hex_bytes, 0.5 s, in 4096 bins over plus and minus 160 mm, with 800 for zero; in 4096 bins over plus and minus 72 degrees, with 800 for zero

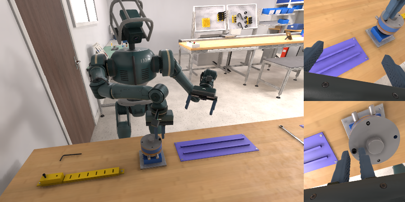R 15 463 517, 0 100 0, -100 0 -1, 17. L 213 411 639, -41 58 -71, -86 1 51, 110. Base. Camera 604, -2 48 87, 100 4 0

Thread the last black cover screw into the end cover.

8CDBD467A7FF804615D0680080080080080080000D800800800
